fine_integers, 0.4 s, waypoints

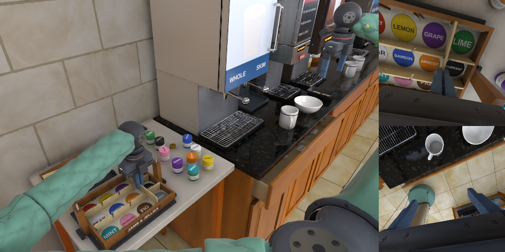R 508 -538 329, 0 0 -100, 0 -100 0, 110. L 668 264 52, -2 0 -100, 17 -98 0, 3. Base. Camera 6 503 717, 70 -48 -53, -58 -82 -2
50782,-53839,32868,-31404,4,30,11000,66810,26387,5178,-31264,-2742,304,272,0,0,0

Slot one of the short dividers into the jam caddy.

50818,-53836,32883,-31414,3,19,11000,66777,26444,3686,-31268,-2743,14,0,-1,0,3
